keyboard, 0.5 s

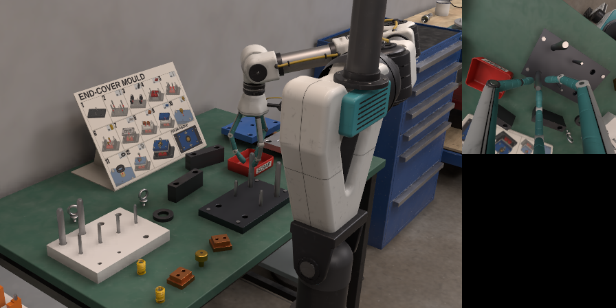R 77 780 1648, 0 100 0, -62 0 -79, 28, tips 0 -20 199, 19 11 199, -16 10 199. Base. Camera 1735, 1 42 91, 100 -3 0

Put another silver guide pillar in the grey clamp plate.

> d1 r26 z6 thumb 0 -1 0
